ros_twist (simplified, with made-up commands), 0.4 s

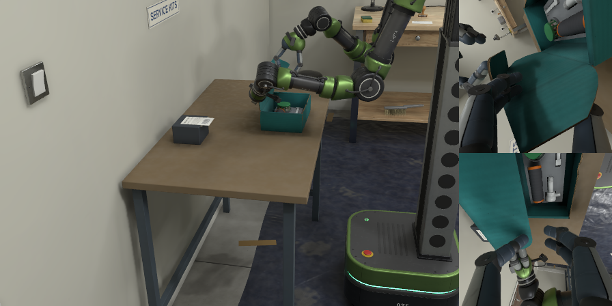R 512 73 1030, 24 28 -93, -97 7 -23, 25, tips 0 -20 145, 12 22 147, -12 22 147. L 591 116 975, 4 -97 -24, 51 23 -83, 43, tips 0 31 145, 12 -29 146, -12 -29 147. Base. Camera 269 1985 1596, 22 -88 -43, -97 -22 -4

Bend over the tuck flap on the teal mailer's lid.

right_twist: {linear: {x: 0.054, y: -0.002, z: 0.096}, angular: {x: 0.00, y: 0.00, z: -0.10}}
right_gripper: {position: 0.028}
right_thumb: {thumb_x: 0.000, thumb_y: -0.004, thumb_z: 0.001}
right_index: {index_x: 0.000, index_y: 0.000, index_z: 0.000}
right_middle: {middle_x: 0.000, middle_y: 0.000, middle_z: 0.000}
left_twist: {linear: {x: 0.000, y: 0.000, z: 0.000}, angular: {x: 0.00, y: 0.00, z: 0.00}}
left_gripper: {position: 0.038}
left_thumb: {thumb_x: 0.000, thumb_y: -0.002, thumb_z: 0.001}
left_index: {index_x: 0.000, index_y: 0.000, index_z: 0.000}
left_middle: {middle_x: 0.000, middle_y: 0.000, middle_z: -0.003}
cmd_vel: {linear: {x: 0.000, y: 0.000}, angular: {z: 0.000}}
